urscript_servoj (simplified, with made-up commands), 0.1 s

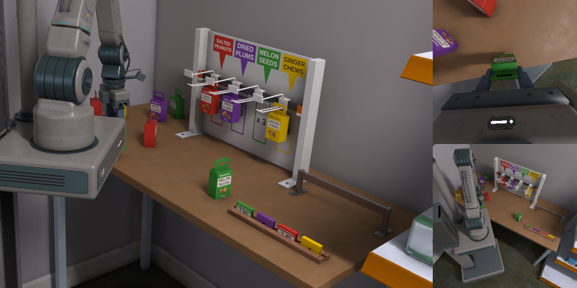R joints -85 27 -4 138 -1 13 45, 115 339 107, 4 4 -100, 62 -78 -1, 53. Torso joints 564. Base. Camera 458 -1290 707, -2 93 -36, 100 5 8
servoj([-1.4872, 0.4655, -0.0627, 2.4087, -0.0192, 0.2260, 0.7793])
rq_move(132)
set_torso([0.564])
set_base([0.000, 0.000, 0.0000])

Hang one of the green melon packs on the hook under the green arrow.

servoj([-1.4916, 0.3227, -0.0705, 2.3966, -0.0262, 0.3814, 0.7783])
rq_move(135)
set_base([0.000, 0.000, -0.0001])
